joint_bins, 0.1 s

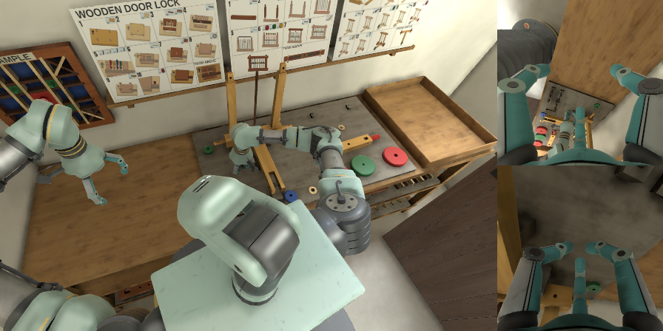R joints 60 39 -79 94 90 -95 14, 519 -218 874, 11 1 -99, 35 93 5, 22, tips 0 -21 146, 16 9 146, -16 9 146. L joints 104 45 -90 106 -119 119 66, 473 228 1169, 0 0 -100, 71 70 0, 100, tips 0 58 147, 50 -29 147, -50 -29 147. Torso joints 476. Base. Camera -26 47 1780, 49 -28 -83, -47 -88 2

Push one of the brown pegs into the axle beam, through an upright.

128 128 128 127 129 128 141 50 128 128 128 128 128 128 128 128 128 128 128 128 128 128 128 128 180 128 128 128 128 128 128 128 128 128 128 128 128 128
